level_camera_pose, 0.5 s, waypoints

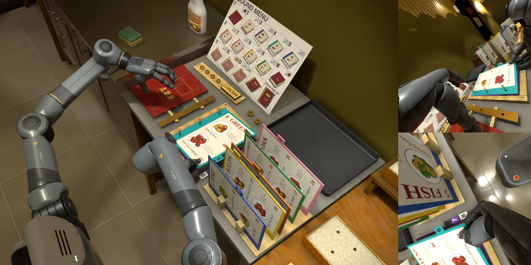R -13 995 636, 63 32 71, 6 89 -45, 0, tips 17 42 123, 24 55 125, 6 53 124, -13 51 120. L -152 897 899, 48 87 -9, -85 49 18, 96, tips 17 13 122, 29 -106 123, 6 -107 125, -18 -107 121. Base. Camera 1042, -1 79 61, 100 1 0
R497749409563532571506589455000t500500500i500500500m500500500r500500500 L462724475548587491415549518096t500500500i500500500m500500500r500500500 B500500500

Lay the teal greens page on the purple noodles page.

Rt500499500i500501500m500501500r500501500
